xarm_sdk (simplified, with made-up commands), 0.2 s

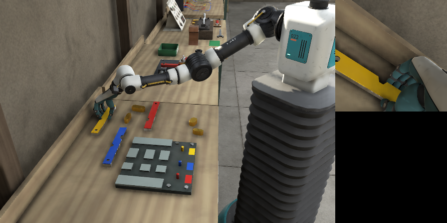R 608 -553 15, 5 5 -100, 70 -71 0, 24, tips 15 28 124, 20 67 125, 4 67 125, -13 67 122, -28 65 110. Base. Camera 1086 571 723, -51 -70 -50, -80 60 -1
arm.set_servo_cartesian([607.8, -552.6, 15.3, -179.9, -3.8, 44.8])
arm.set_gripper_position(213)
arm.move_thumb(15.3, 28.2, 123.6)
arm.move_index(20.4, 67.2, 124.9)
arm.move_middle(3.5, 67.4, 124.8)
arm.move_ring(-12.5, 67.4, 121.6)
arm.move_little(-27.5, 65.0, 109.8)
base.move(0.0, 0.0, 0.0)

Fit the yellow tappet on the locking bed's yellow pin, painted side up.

arm.set_servo_cartesian([607.3, -554.3, 16.7, -179.9, -3.8, 44.6])
arm.set_gripper_position(83)
arm.move_thumb(18.4, 60.2, 110.1)
arm.move_index(20.6, 48.1, 118.9)
arm.move_middle(3.9, 57.5, 121.6)
arm.move_ring(-11.7, 62.0, 120.1)
arm.move_little(-27.4, 64.9, 109.8)
base.move(0.0, -0.1, 0.0)
